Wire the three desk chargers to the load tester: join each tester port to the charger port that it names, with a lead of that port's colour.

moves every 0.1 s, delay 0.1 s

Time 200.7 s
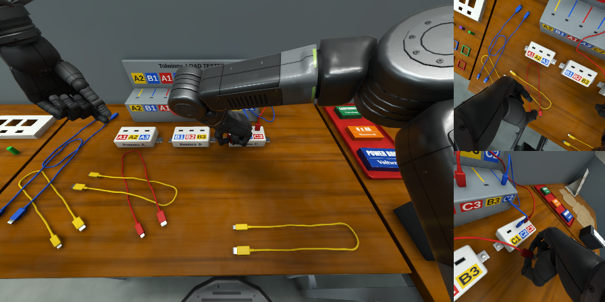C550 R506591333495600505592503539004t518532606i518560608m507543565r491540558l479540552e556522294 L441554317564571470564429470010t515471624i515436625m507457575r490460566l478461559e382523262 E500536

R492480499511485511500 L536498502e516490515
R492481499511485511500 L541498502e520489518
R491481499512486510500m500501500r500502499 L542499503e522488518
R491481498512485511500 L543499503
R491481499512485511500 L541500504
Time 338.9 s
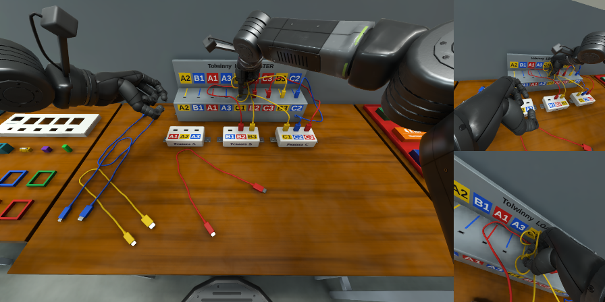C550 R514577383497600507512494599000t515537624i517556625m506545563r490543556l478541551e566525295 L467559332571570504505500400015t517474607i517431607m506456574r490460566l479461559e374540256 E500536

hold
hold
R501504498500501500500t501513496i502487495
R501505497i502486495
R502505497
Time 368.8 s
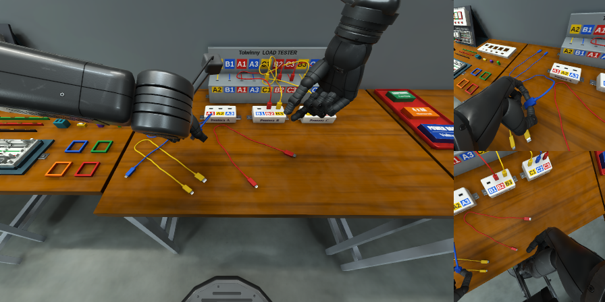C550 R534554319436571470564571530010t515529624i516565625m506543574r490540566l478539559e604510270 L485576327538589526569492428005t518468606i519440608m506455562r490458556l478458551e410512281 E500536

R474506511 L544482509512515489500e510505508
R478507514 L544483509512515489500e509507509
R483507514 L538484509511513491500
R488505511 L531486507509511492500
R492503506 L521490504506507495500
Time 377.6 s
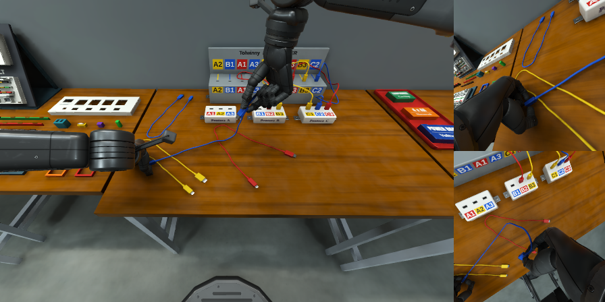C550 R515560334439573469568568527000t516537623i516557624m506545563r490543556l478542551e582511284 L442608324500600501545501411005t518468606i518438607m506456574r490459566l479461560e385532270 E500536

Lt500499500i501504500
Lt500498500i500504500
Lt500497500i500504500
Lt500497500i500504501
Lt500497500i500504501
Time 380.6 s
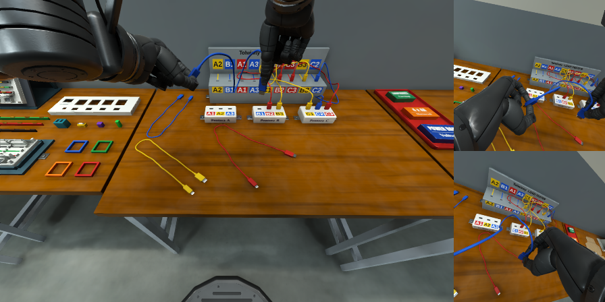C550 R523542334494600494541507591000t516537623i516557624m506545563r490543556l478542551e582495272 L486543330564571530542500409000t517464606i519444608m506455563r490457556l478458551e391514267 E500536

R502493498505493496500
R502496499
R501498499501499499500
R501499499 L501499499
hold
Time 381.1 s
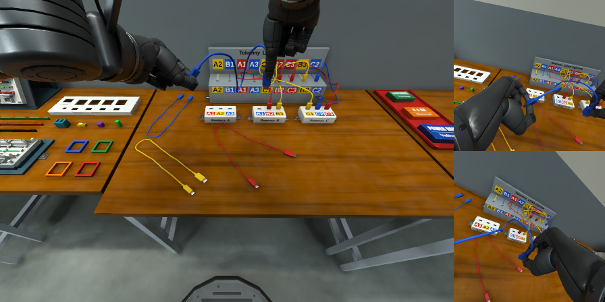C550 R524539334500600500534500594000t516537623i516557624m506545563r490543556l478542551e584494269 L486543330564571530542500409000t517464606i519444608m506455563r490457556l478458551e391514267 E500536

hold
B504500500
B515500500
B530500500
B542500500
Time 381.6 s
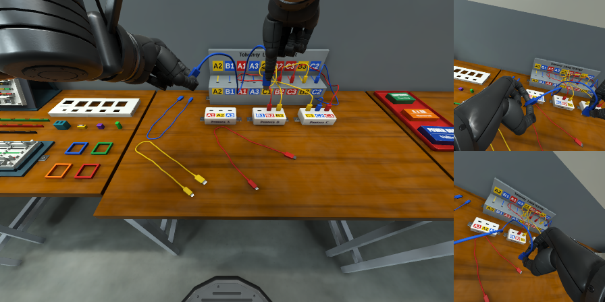C549 R524539334500600501534499594000t516537623i516557624m506545563r490543556l478542551e584494270 L486542331564571531542501409000t517464606i519444608m506455563r490457556l478458551e391515268 E500536

B549499499
Lt502491496i502510494r500499500 B549499499
B543500500
B530500500
B516500500
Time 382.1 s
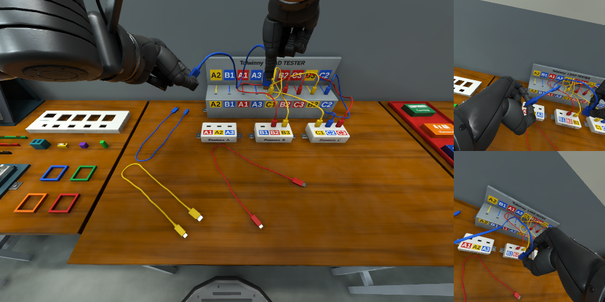C550 R524540333500600500534500594000t516537623i516557624m506545563r490543556l478542551e584494266 L486543330564571530542500409000t518464606i519445608m506455563r490457556l478458551e391514264 E500536

hold
hold
hold
hold
hold
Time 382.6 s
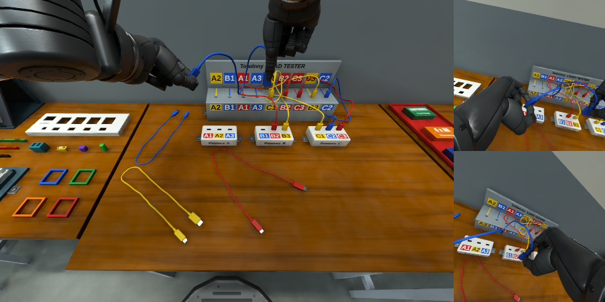C550 R524539334500600501534499594000t516537623i516557624m506545563r490543556l478542551e585494270 L486543330564571530542501409000t518464606i519445608m506455563r490457556l478458551e391514268 E500536

hold
hold
hold
Rt499507498i501492497
hold
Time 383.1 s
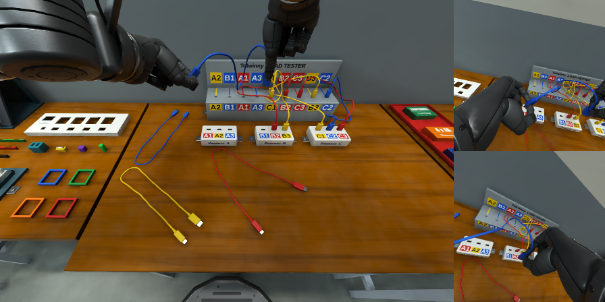C550 R524539334500600500534500594000t516537623i516557624m506545563r490543556l478542551e584494269 L486543330564571530542500409000t518464606i519445608m506455563r490457556l478458551e391514268 E500536

hold
hold
R495507505501497501500t502508498 L495502499500501500500
R488516512502494502500 L488506499500503500500
R480527522503490503500 L480511501500505500500
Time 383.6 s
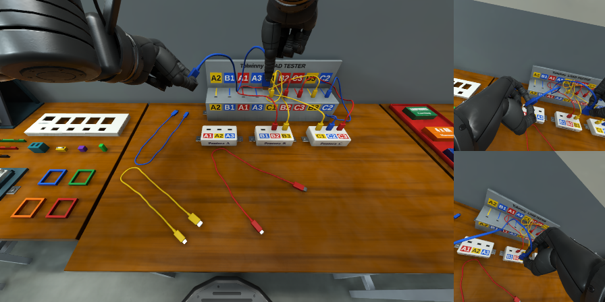C550 R523541335499600501532499595000t514537623i516557624m506545563r490543556l478542551e584494270 L485544330564571530542500409000t518464606i519445608m506455563r490457556l478458551e391515267 E500536

R476533528504488504500 L476513502500506500500
R474538530505487504500e491522523 L471516502500506500500
R474541530505487504500e490523523 L469517501500507500500
R476544527504488504500e489525523 L468518501500507500500
R480547522504490504500e493528522 L469517501500507500500
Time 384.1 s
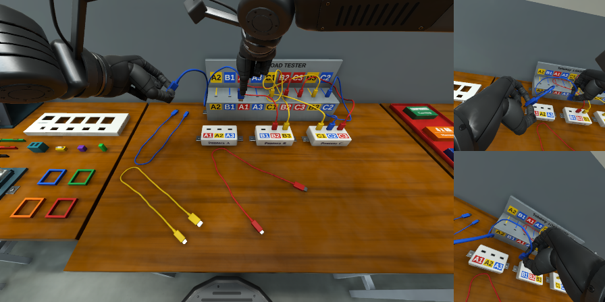C550 R511559349493600506513495599000t515537623i516557624m506545563r490543556l478542551e581503280 L472551331567571523532500405000t518464606i519445608m506455563r490457556l478458551e380525260 E500536

R487551514503493503500e496528519 L473517502500506500500
R494549508e497524515 L477513502500506500500
R499539502e498517510 L483509501500504500500
R500527499e499513507 L487506500500503500500
R501514499e497506504 L493503499
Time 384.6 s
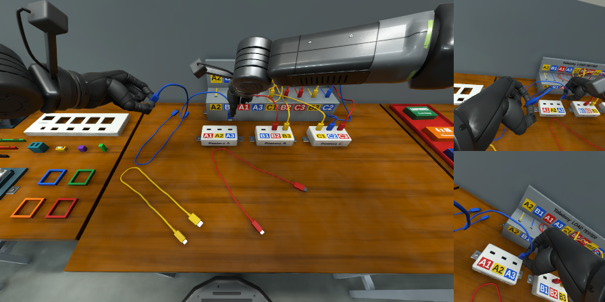C550 R506581354489599508505492600000t515537623i516557624m506545563r490543556l478542551e578515288 L460558332569571516523500403000t518464606i519445608m506455563r490457556l478458551e372534251 E500536

R501507499e498503502 L497502499
hold
hold
hold
hold
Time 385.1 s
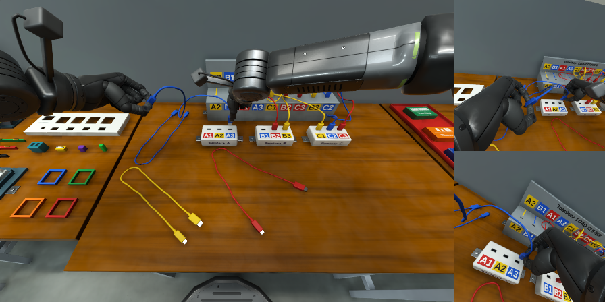C550 R506584354489599508505492600000t515537623i516557624m506545563r490543556l478542551e578516289 L459559332569571516522500403000t518464606i519445608m506455563r490457556l478458551e371536249 E500536

hold
hold
R502498499t502508497
hold
hold
hold
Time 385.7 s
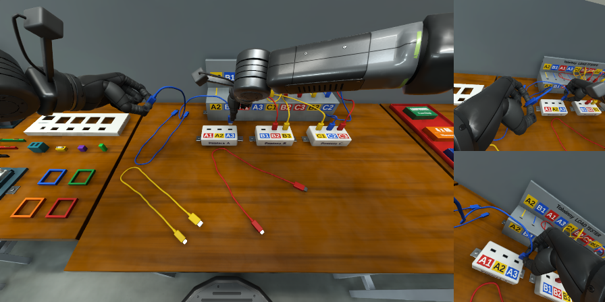C550 R506583354489599508506492600000t515537623i516557624m506545563r490543556l478542551e578516289 L459559332569571516522500403000t518464606i519445608m506455563r490457556l478458551e371536249 E500536

R500503499497501500500
R500507500495503500500
R499510500494503500500
R500509500495502500500
R500507499
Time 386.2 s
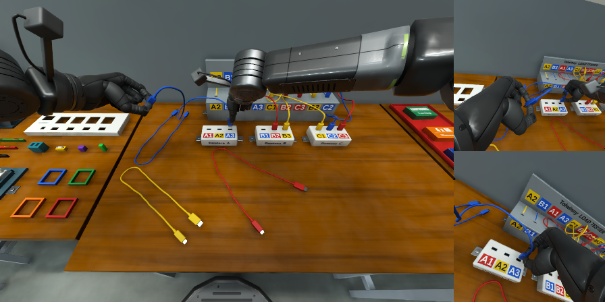C550 R506586354490599503508498600000t515537623i516557624m506545563r490543556l478542551e577518290 L459559332569571516522500403000t518464606i519445608m506455563r490457556l478458551e372536249 E500536

R501506498
R501506498
R501505499
R501504499
Rt503508498i501492498
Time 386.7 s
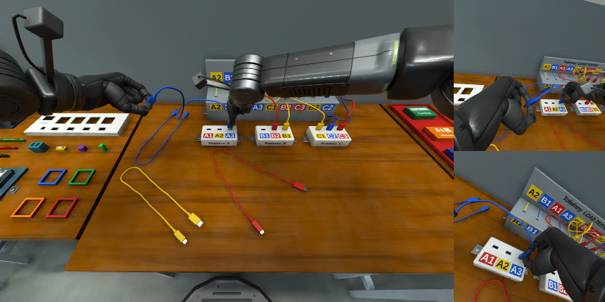C550 R506589355490599501509500600000t515537623i516557624m506545563r490543556l478542551e576519291 L459559332569571516522500403000t518464606i519445608m506455563r490457556l478458551e371536249 E500536

hold
hold
hold
hold
hold
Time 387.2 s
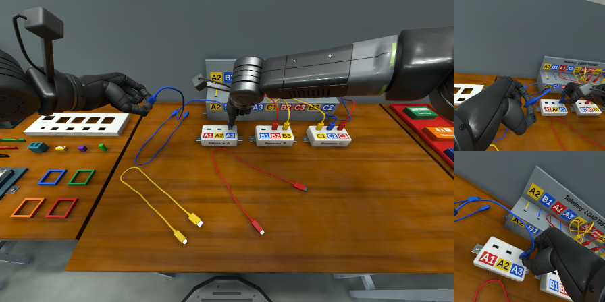C550 R506590354490599501509500600000t517538623i516557624m507545563r490543556l478542551e576520291 L459559332569571516522500403000t518465607i519445608m506455563r490457556l478458551e372536249 E500536

Rt500512496i502488495
R501499499500501500500t501520492i504479491m500500501r500500501
Rt502525489i505475488
R500499499
R500500499i505475488
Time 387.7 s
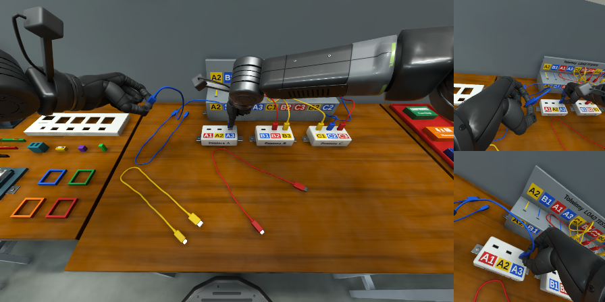C550 R506590354490599501510500600000t516538623i516556624m507545563r490543556l478542551e576520291 L459559332569571516522500403000t518465607i519445608m506455563r490457556l478458551e371536249 E500536

R501501499m500500499r500500499
R501503499
R501505499
R501507498500501500500
R501509498
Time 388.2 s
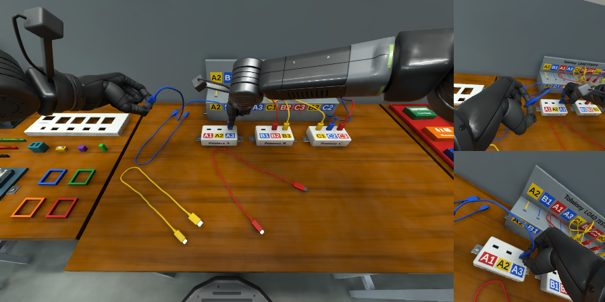C550 R506590355490599502510499600000t516538623i516556624m507545562r490543556l478542551e576520292 L459559332569571516523500403000t518465607i519445608m506455563r490457556l478458551e371536249 E500536

R501512498
R501514498
R501513498
Rt503525488
R501508498
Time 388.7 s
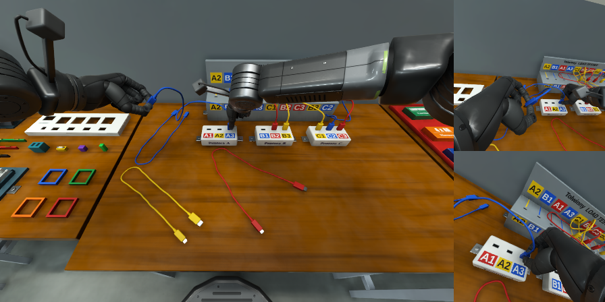C550 R506592355490599502511499599000t516539623i516556624m507545562r490543556l478542551e576521292 L459559332569571516522500403000t518465607i519445608m506455563r490457556l478458551e371536250 E500536

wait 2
R501505498t502520492i504480491
R501502498t502517494i503483493r500501500e497499501
R501499499t502515495i503485494e498497499
R500497498t501513495i502487495
R500497498t501513496i502488496
Rt501512496i502489496
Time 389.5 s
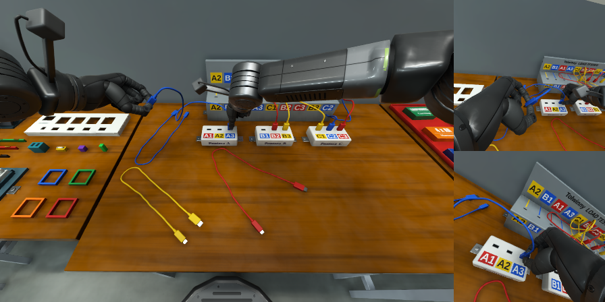C550 R506592355490599501511500599000t516538624i516556624m507545562r490543556l478542551e575520292 L459559332569571516522500403000t518465607i519445608m506455563r490457556l478458551e372536250 E500536

Rt501511496i502489496 Li502510493
Rt501510496
Ri501489496
R501499499t501505498i501495498
R501500499t500501500i501500500
Rt500499500i500501500
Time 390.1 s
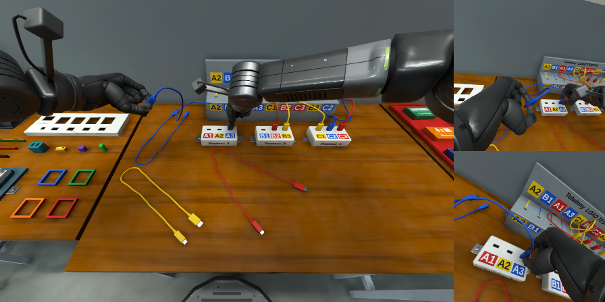C550 R506592354490599501511500599000t515538623i516558625m507545562r490543556l478542551e575520291 L459559332569571516522500403000t518465607i519445608m506455563r490457556l478458551e371536249 E500536

R501500499t500499500i500501500
Rt500498500i500502500
Rt500497500i500502500
R501496499t500494500i499505500m500499504r500498503l500499503 L505499499
R501488499i499504500r500499503 L511500499
R501478499t500496500m500499508r500498506l501498506 L517500499500499500500
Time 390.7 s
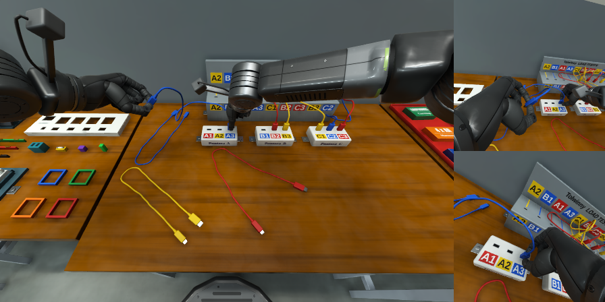C550 R506592354490599501510500599006t515533624i516563625m507544564r490542558l478541552e575520292 L460559332569571516522500403000t518465607i519445608m506455563r490457556l478458551e372536250 E500536

R502470499t500498501m500500505l500499503 L521501500500498500500
R502461499t500498501l500500503e501484492 L524501500500497500500
R501452499m500500502r500500502l500500502e500479489 L527502500501497500500
R505448498500498503500m500500502r500500502 L530502499501497500500e518486523
R512451495499494507500r500500502 L533502499500497500500e520487526
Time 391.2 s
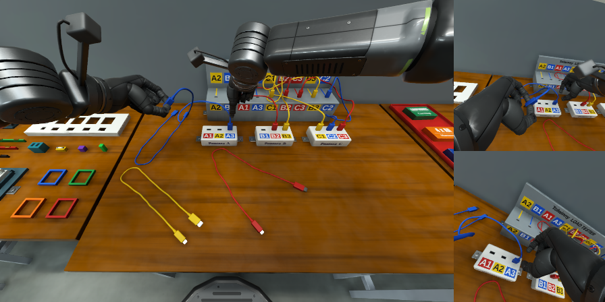C550 R506574354490599502510500599010t515529625i516565625m507543571r490541563l478540558e576514288 L470560333568571518526500403000t518465607i519445608m506455563r490457556l478458551e376532257 E500536

R522466494498491512500m500500502r500500502l501500501 L534502500500496500500e523488528
R527483493497489515500m499500502 L534502500500496500500e522491527
R529497492497488516500m499500502r500499501 L533503500500497500500e525490526
R529502491497487517500l500499501 L532502500500497500500
R528504491497487517500 L532502500501497500500
